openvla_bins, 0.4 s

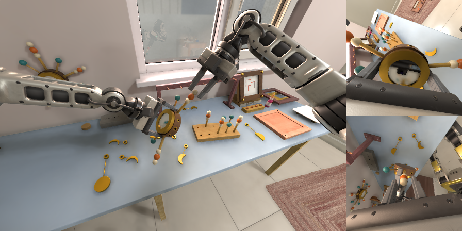R 79 -84 397, -56 72 42, 60 70 -40, 36. L -19 29 451, 73 36 58, -49 87 7, 104. Base. Camera 486, 0 -78 -63

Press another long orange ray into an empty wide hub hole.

140 116 124 128 129 127 83 128 128 128 128 128 128 218 128 128 128
